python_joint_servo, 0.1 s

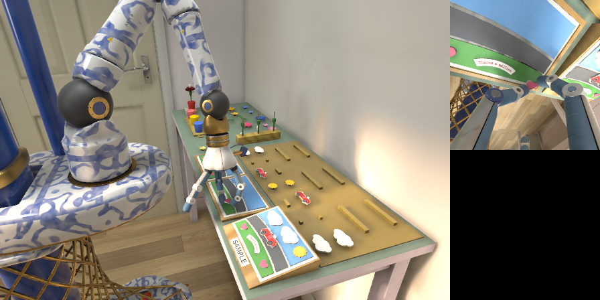R joints -36 37 -45 140 42 16 51, 344 -85 30, -3 -25 -97, -7 -97 25, 79, tips 0 -1 143, 26 15 148, -97 56 127. Torso joints 528. Base. Camera 191 -660 470, 25 86 -44, 96 -29 -3
arm.servo_j([-0.636, 0.652, -0.783, 2.449, 0.738, 0.287, 0.887])
arm.gripper.move(0.079)
arm.move_thumb(0.000, -0.001, 0.143)
arm.move_index(0.026, 0.015, 0.148)
arm.move_middle(-0.097, 0.056, 0.127)
torso.move(0.528)
base.move(0.000, 0.000, 0.000)

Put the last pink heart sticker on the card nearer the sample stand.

arm.servo_j([-0.626, 0.655, -0.772, 2.446, 0.743, 0.284, 0.883])
arm.gripper.move(0.078)
arm.move_index(0.024, 0.014, 0.147)
